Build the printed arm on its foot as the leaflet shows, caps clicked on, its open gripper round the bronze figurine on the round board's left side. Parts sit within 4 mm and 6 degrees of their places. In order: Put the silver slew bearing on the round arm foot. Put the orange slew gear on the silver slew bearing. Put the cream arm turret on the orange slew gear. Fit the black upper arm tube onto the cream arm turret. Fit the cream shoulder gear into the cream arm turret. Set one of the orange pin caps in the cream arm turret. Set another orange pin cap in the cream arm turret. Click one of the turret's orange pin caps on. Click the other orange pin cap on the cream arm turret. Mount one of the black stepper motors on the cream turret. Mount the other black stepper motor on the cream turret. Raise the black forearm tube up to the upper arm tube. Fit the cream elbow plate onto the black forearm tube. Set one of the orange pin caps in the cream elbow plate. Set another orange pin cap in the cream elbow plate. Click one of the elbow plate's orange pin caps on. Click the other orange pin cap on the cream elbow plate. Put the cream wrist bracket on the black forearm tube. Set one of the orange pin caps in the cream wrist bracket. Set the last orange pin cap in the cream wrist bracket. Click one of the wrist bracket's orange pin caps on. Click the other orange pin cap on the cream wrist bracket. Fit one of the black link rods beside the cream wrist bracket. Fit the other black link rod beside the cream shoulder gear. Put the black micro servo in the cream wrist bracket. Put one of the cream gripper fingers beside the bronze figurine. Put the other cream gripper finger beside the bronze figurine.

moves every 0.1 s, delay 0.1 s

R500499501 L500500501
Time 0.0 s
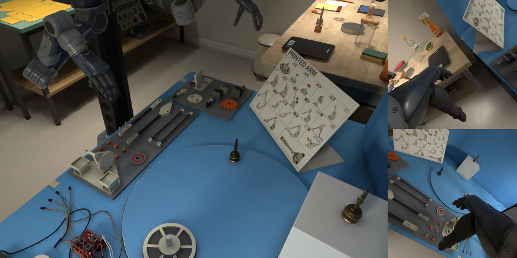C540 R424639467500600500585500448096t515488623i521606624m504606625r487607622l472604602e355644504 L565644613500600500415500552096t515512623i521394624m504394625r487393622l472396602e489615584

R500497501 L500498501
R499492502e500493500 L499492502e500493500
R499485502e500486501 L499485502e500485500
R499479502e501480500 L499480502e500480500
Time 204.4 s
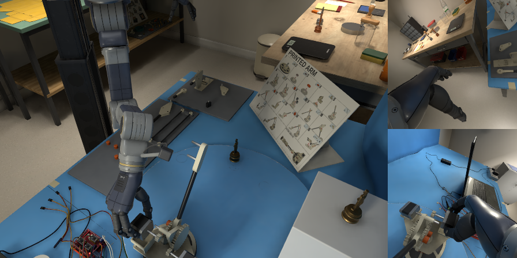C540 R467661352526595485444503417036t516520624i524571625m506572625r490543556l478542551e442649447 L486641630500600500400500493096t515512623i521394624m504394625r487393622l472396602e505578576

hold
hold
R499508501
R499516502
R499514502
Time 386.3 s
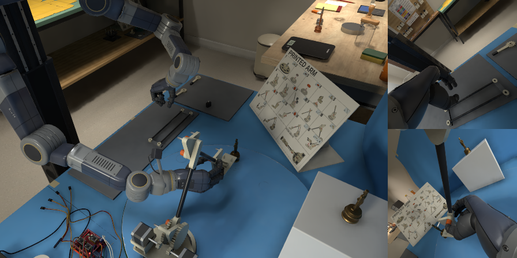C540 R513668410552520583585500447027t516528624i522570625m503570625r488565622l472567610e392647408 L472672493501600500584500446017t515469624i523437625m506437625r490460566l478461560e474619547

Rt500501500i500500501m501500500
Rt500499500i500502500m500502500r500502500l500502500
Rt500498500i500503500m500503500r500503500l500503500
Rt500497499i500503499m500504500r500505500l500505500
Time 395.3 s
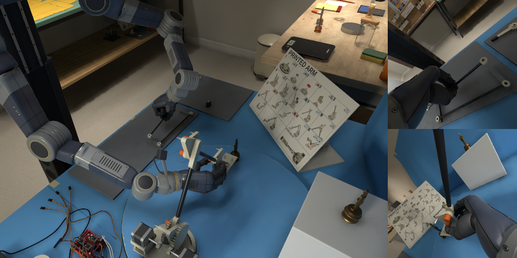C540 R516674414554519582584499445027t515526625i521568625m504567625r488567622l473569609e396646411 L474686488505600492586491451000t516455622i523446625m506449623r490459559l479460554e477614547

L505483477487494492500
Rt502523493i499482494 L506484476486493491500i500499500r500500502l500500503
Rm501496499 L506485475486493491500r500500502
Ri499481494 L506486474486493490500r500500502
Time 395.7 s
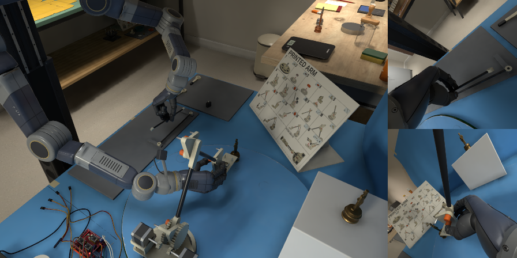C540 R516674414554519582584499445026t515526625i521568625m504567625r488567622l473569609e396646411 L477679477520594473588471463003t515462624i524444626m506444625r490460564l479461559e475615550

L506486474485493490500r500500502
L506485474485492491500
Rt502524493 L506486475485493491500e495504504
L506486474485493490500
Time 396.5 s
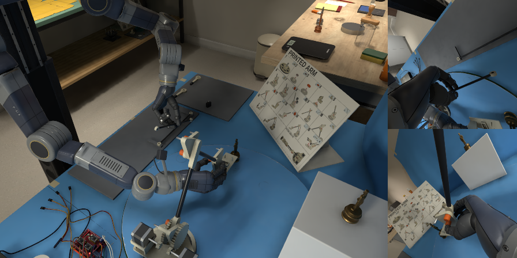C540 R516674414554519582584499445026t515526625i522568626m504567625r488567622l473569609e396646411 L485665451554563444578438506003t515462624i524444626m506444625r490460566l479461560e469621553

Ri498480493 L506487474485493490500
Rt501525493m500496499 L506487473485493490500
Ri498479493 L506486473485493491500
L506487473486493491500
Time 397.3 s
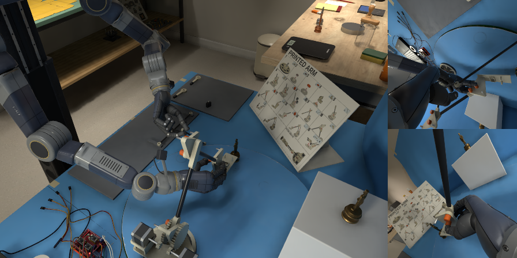C540 R516674414554519582584499445026t515526625i521567626m504567625r488567622l473569609e396646411 L493652426579517441553432551003t515462624i524444626m506444625r490460566l479461560e458638543

Ri500478492 L508489474487493492500
L510490476489494492500
L510493481492496494500
Ri498478492 L509496485494498496500
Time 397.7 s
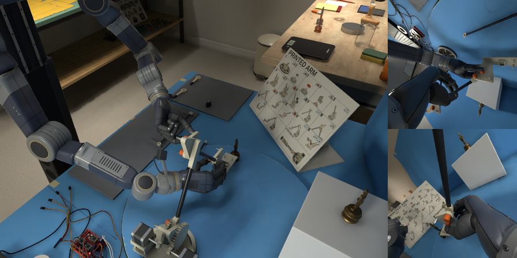C540 R516674414554519582584499445026t515526625i522567625m504566625r488567622l473569609e396646411 L497648417584502445543436564003t515462624i524444626m506444625r490460566l479461560e453644533

R499499500t501526492 L507498491
L505499496499499499500
hold
hold
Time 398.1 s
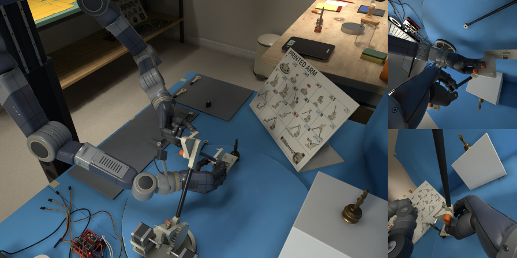C540 R516674414554519582584499445026t515526625i521567625m504566625r488567622l473569609e396646411 L500647414585498447540437566003t515462624i524444626m506444625r490460566l479461560e453644531

hold
Rt501526491 L499499500
Ri499477491
Lt500506502i501493502m499503497
Rm500497498 Lt499521503i499476503m499512485
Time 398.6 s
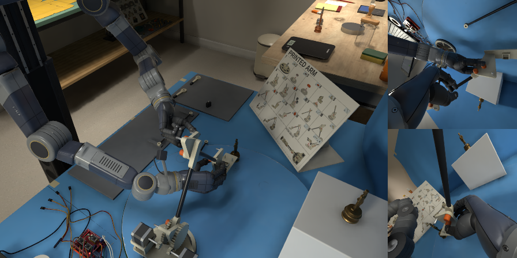C540 R516674414554519582584499445026t515526625i522567625m504566625r488567622l473569609e396646411 L500647414585498447541437566004t515463625i524443626m506444625r490460566l479461560e453644531

Rt501527491 Lt500537501i497462501m499516466
Lt501542498i494460497m499510458
Lt501532496i494472495m501502469
Ri498476491 Li494486496m501496482
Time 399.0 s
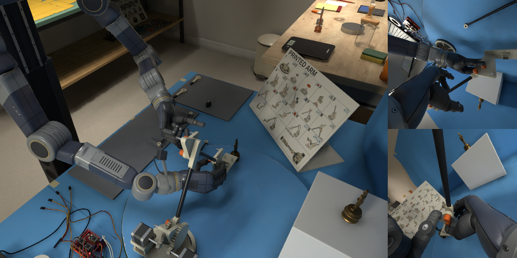C540 R516674414554519582584499445026t515526625i522567625m504566624r488567622l473569609e396646411 L500647414585498447540437566062t515506625i519398625m505459581r490460566l479461560e453644531

Lm501497493
Rm501497499
Rm501497500 L499500500t500496501i499505501
L499501501499499501500t500489501i499511501
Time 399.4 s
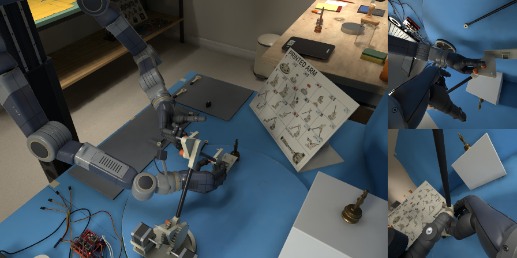C540 R516674414554519582584499445026t515526625i521567625m504566625r488567622l473569609e396646411 L500647414585498447540437566068t515510624i515398625m506456575r490460566l479461560e453644531

L498502502498497503500t500487501i500511501
L498503503496494505500t500488499i500513495
Ri499475491 L497505504495492507500t500490493i500513488
Rm501498499 L497507505493490509500t500488486i501514483
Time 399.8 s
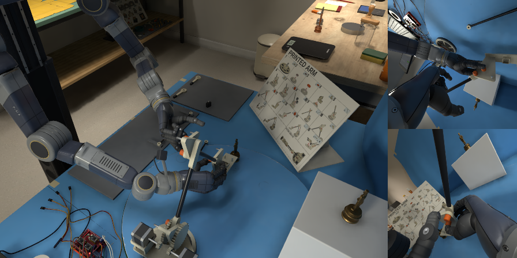C540 R516674414554519582584499445026t515526625i520567625m504566625r488567622l473569609e396646411 L500649416589502454539444573045t515495623i515415620m506456575r490460566l479461560e447648529

L497508505492488510500t500489484i501510487
L497509506492487511500t501490488i502510494
L497509506492488511500t501488494i501510499
L497508506492488511500i501512500
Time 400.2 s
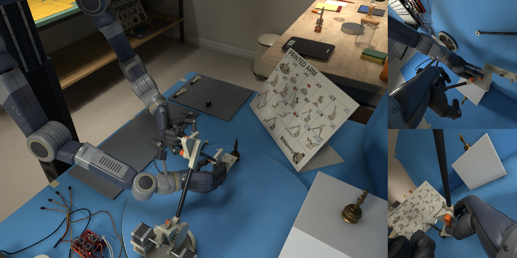C540 R516674414554519582584499445026t514526625i519567625m504567625r488567622l473569609e396646411 L499654419595515472532461587021t516479607i517430608m506456575r490460566l479461560e436652525

Rm500497500 L497508506492487511500t501489499i500505499
L498508506492487510500i501505500
Ri501474491 L498508506492488510500t501495500
Rt503526492 L498508507492488511500t500501500i500501500
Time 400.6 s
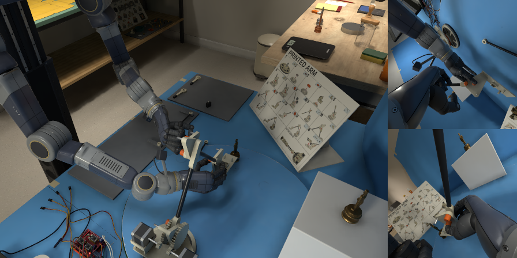C540 R516674414554519582584498445026t514526625i519567626m503567626r488567622l473569609e396646411 L498658422595526486521475595009t517470606i518436608m506456574r490460566l479461560e430654523

Rm501497499 L498508507492487511500t500499498i501507497m500500498r500500499l500500499
Rm501497499 L498508506492487511500t500501500i500501500m500501500r499500500l501500500
Ri499474490 L498508506492487511500t501496498i501505498m500500499l500500499
L499508507492488511500t502488496i502510496m500500498r500499498l500499498
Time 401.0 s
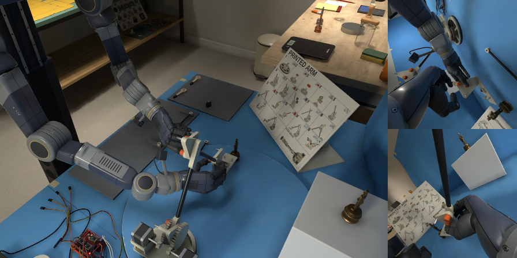C540 R516674414554519582584499445026t515525625i521567626m504566625r488567622l473569609e396646411 L498663425590544502502491600006t518469605i518440606m506457573r490460566l479461559e429654521

L499507507491488511500t500499501i499498501m500500501r500500501l500500501
L498507507492487511500i499495502r500500501l500500501
Ri499474489 L499508507492487510500m500500502
L499508506492488510500
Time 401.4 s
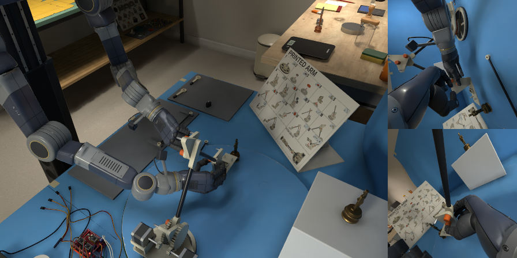C540 R516674414554519582584499445026t515525625i521567626m504566625r488567622l473569609e396646411 L497666428581557511486501599006t518468606i518438607m506457574r490460566l478461560e429654520

L499508507492488511500
Ri498475489 L499508507492488511500
Rm500498499 L500508507492487511500
Rt501527491 L499508507492487511500
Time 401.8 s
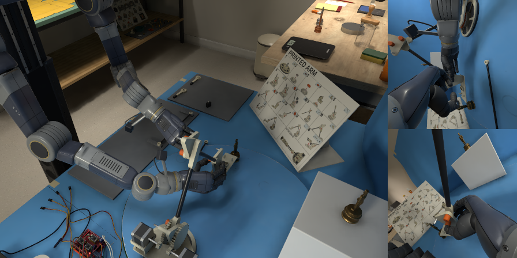C540 R516674414554519582584499445026t515525625i521566625m504566625r488567622l473569609e396646411 L497671431568572517467509594007t517469607i518437608m506456574r490460566l478461560e430654519

Rm500499499 L499508508492488511500
L499508508492488511500
L500508508492487511500
L500508508492488511500
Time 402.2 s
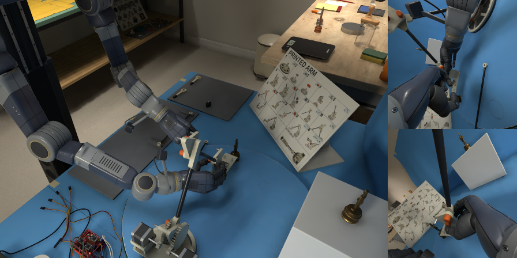C540 R516674414554519582584499445026t515525625i521567625m504567625r488567622l473569609e396646411 L496675435551584519447513584007t517469607i518437608m506456574r490460566l478461560e430654518

L500509508492488511500
L500509508492487511500
L500508508492487511500
L502508507492488511500
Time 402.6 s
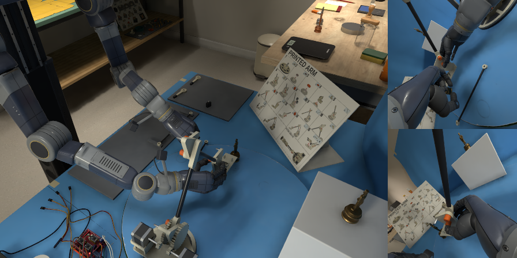C540 R516674414554519582584499445026t515525625i521567625m504567625r488567622l473569609e396646411 L496680438532594516430512570007t517469607i518437608m506456574r490460566l478461560e430654518

Rm501498500 L504509506492488511500
L506509506492488510500
L507509505492488510500
L507510504493488510500
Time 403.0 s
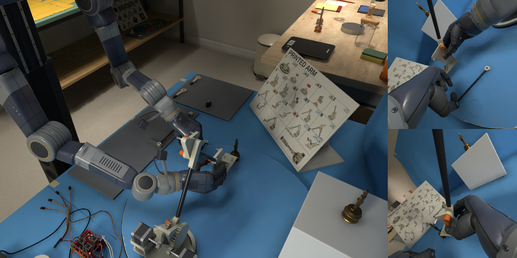C540 R516674414554519582584499445026t515525625i521567625m504567625r488567622l473569609e396646411 L498685440513599508417507555007t517469607i518437608m506456574r490460566l478461560e431654517

Rt501527491 L506512503493489509500
L504513502494492507500
L503512502496495505500
Rm500498500 L501510502498497503500
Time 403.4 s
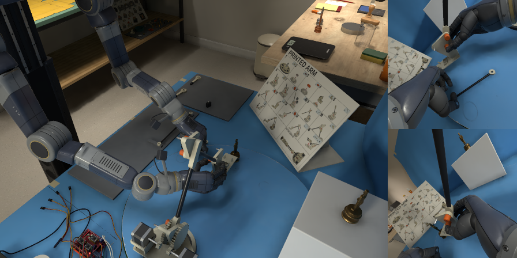C540 R516674414554519582584499445026t515525625i521567625m504567625r488567622l473569609e396646411 L500690441501600501410501543007t517469607i518437608m506456574r490460566l478461560e432653516

L500508501
Ri499474490
hold
Rm500499499
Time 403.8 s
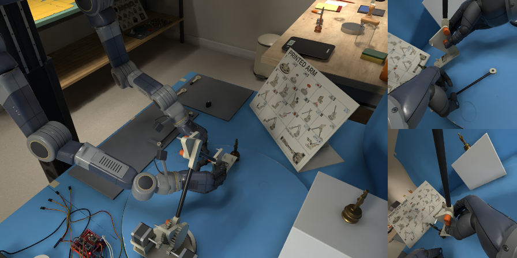C540 R516674414554519582584499445026t514525625i520567625m504567625r488567622l473569609e396646411 L500693441500600500409500542007t517469607i518437608m506456574r490460566l478461560e432654516

hold
L499500500
Ri500474490 L499503500
L499507500
L499512500500499500500
Rm500498500 L498515501
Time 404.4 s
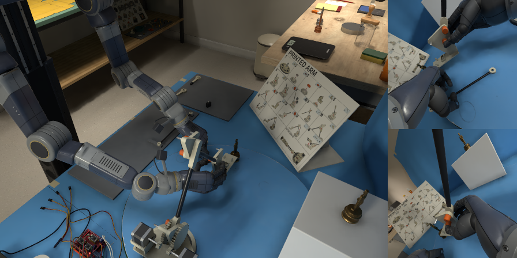C540 R516674414554519582584499445026t515525625i522567625m504567625r488567622l473569609e396646411 L500695441500600500409500542007t517469607i518437608m506456574r490460566l478461560e431654517

L498513501
L499511501
L500507500
L499505501
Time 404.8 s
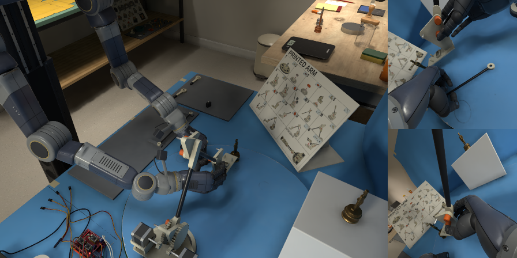C540 R516674414554519582584499445026t515525625i522567625m504566625r488567622l473569609e396646411 L500701441500600500409500541007t517469607i518437608m506456574r490460566l478461560e431654517

hold
hold
L499500500501500500500
Rt501527492
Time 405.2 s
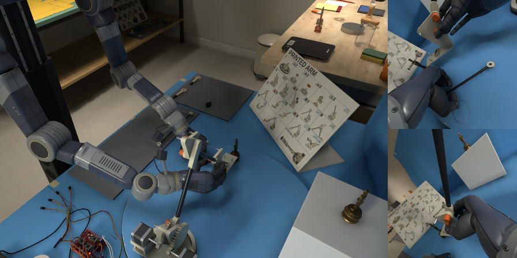C540 R516674414554519582584499445026t515525625i522567625m504566625r488567622l473569609e396646411 L500702441500600500409500541007t517469606i518437607m506456574r490460566l478461560e431654517

Ri498474489m501499499
Lt500496500i500504501
Lt500495500
Li500505501
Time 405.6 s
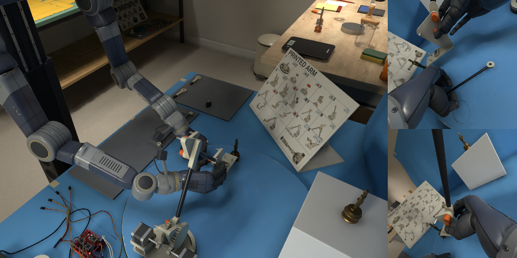C540 R516674414554519582584499445026t515525625i522567625m504567625r488567622l473569609e396646411 L500701441500600501409500541003t517466607i518440608m506456574r490460566l478461560e431654517

L499501501i501505500
Lt500499500i501505500
Rm500499500 Lt500499500i501505500
Rt501527491 Lt500498500i500505500
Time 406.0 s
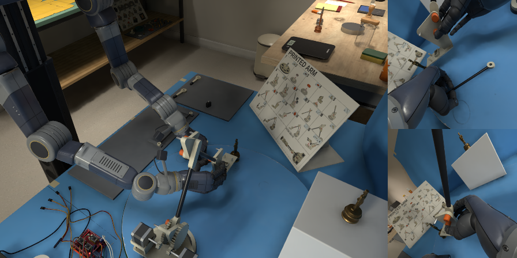C540 R516674414554519582584499445026t515525625i522567625m504567625r488567622l473569609e396646411 L500701441500600501409500541000t517464607i519445608m506456574r490460566l478461560e431654517

Lt500497500
Lt500501499i500501499
Lt501498498i501502498m500500498r500500498l501500499
Rm500498500 L499501501i501503498m500500497r500500497l501500497
Lt500496498m500500497
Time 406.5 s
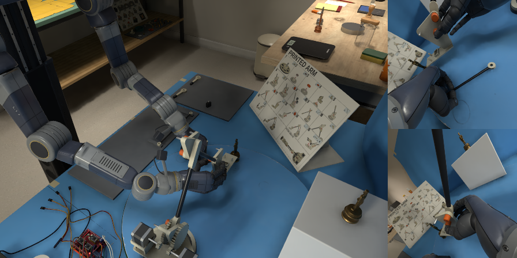C540 R516674414554519582584499445026t515525625i522567625m504567625r488567622l473569609e396646411 L500702441500600501409500541000t518463606i519447607m506456573r490460565l479461559e431654517

Lt500496498i500504499m500500497r500500497
Lm500500497r500500497l501500498
Ri498473489 Lm500500497l501499498
Li501504498m500500497r500500497l501499498
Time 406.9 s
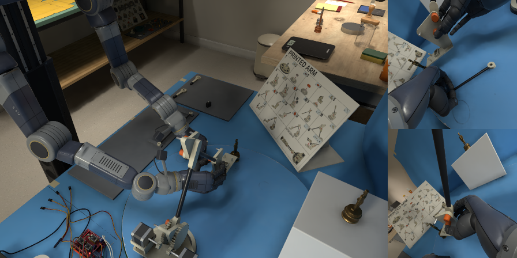C540 R516674414554519582584499445026t515525625i523567625m504566626r488567622l473569609e396646411 L500701441500600501409500541000t518463606i519447608m507456569r490460561l479461556e431654517

Rt501528491 L499499501m500500497l500500498
Rm499500500 L499497501m500500497r500499497l500500498
Rm500501500 L499494501
Rt499528491i494474489 L500492501m500500497r500499498l500499498
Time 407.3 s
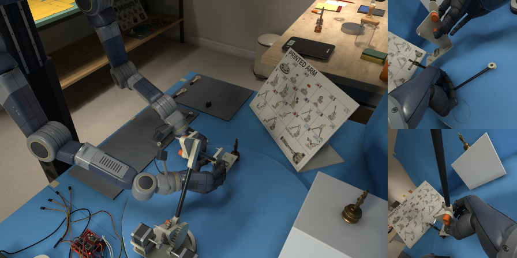C540 R516674414554519582584499445026t516525625i525566625m504566625r488567622l473569609e396646411 L500700441500600501409500541000t518463606i519447608m507456566r490459558l479460553e431654517

L500490501
L500487500
Rt503528491 L499482500t500496499m500499499r500499499l500499499
L499480500
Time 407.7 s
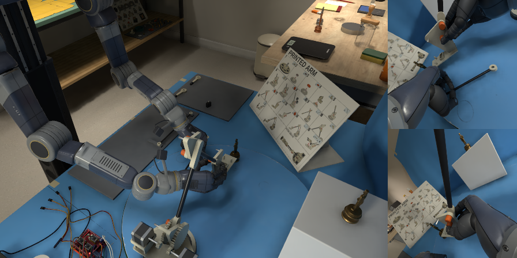C540 R516674414554519582584498446027t511525625i515567625m504568626r488567622l473569609e396646411 L500695441500600501409500541000t518463606i519447608m507456563r490459557l478459552e431654516

Rt505528491 L499483500
Rt506528491 L499488500i501505497r499499499
L500493500
Rt507528491i505473490
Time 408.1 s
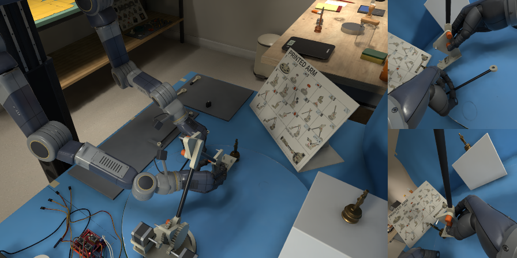C540 R516674414554519582584498446027t512525625i515567625m504568626r488567622l473569609e396646411 L500690441500600501409500541000t517463606i520447608m507455563r490458556l478458551e432653516

hold
Rt507528491
L499499501
hold
Rm500497499
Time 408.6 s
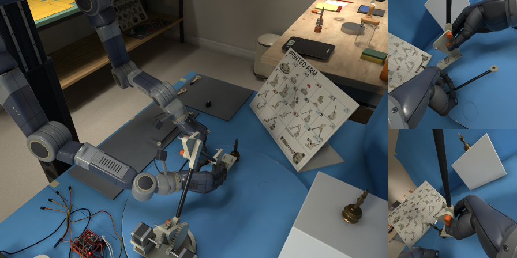C540 R516674414554519582584498445027t514525625i519567625m504568626r488567622l473569609e396646411 L500689441500600501409500541000t517463606i520447608m507455563r489458556l478458551e432653516

L499498499500501498500
Rt505529490 L498495498501503497500
Rm500497499 L498492497503507495500
L498489495505509493500
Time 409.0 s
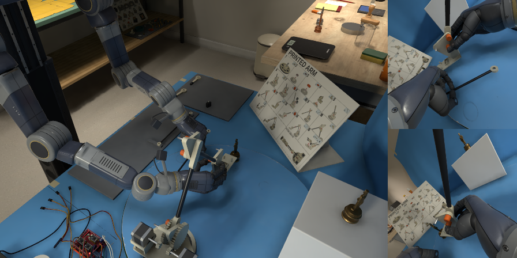C540 R516674414554519582584498445027t514525625i519567625m504568626r488567622l473569609e396646411 L500688440505600503411503546000t517463606i520447608m507455563r489458556l478458551e432653516

Rm500496498 L497486494506511491500e505499502
L497484493506513489500
L497484493506514489500
Rm500496499 L496484493507514489500
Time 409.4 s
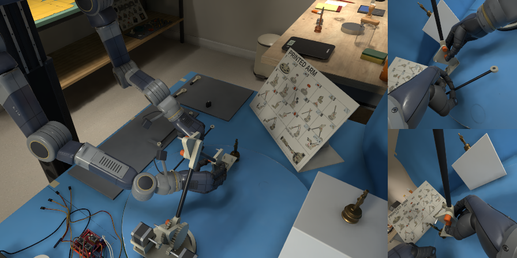C540 R516674414554519582584498445027t515525625i519567625m504568625r488567622l473569609e396646411 L499681437521597509423511563000t517463606i520447608m507455563r489458556l478458551e433653517

L497485494507513489500
L497485493506513489500
L497487493506514489500
Rm500495499 L497489494507514489500
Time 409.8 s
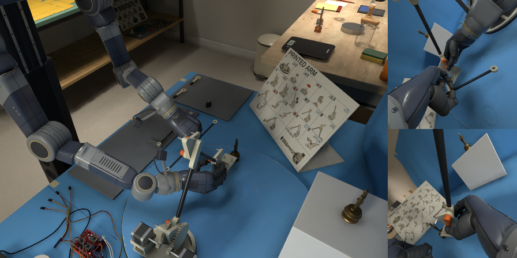C540 R516674414554519582584498445027t515525625i519567625m504567625r488567622l473569609e396646411 L499675434540591513440515579000t517463606i520447608m507455563r489458556l478458551e433653517

L497490494507513489500
Ri501474489 L497491494506513489500
L497491494506514489500
L497491494507514489500
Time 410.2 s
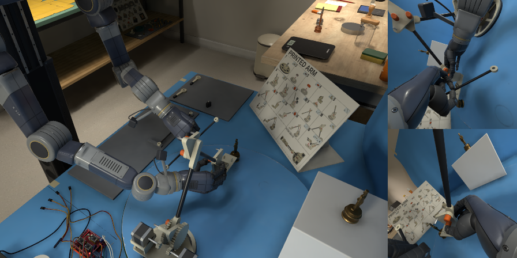C540 R516674414554519582584498445026t515525625i520567625m504566626r488567622l473569609e396646411 L499670431557581511461515591000t517463606i520447608m507455563r489458556l478458551e432654518

Rm501496498 L497492494507513489500
L497492495506513489500
L496492495506514489500
Rt504528491 L497491495506514489500
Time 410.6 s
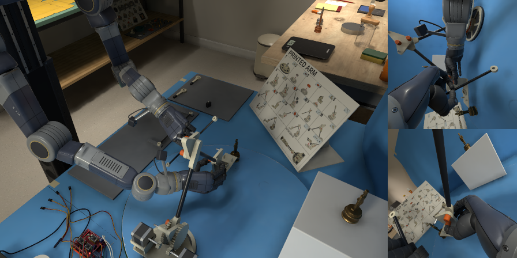C540 R516674414554519582584499445026t516525625i521566625m504566625r488567622l473569609e396646411 L498666428572569506483510598000t517463606i520447608m507455563r489458556l478458551e430654520

L497492495507514489500
Rm500497499 L498492495507513489500t501496499r500499499
Rt503528491 L498492494506513489500
L498492495506514489500
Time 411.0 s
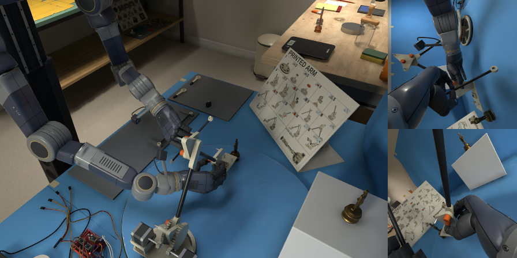C540 R516674414554519582584499445026t516525625i521566625m504566625r488567622l473569609e396646411 L498662425584554494507500600000t518463606i520447608m507455563r490457556l478458551e430654521

L497492496507514489500
L498491496507513489500
Ri500474489 L498491495506513489500
Rt502528490 L498492495506514489500e510497506
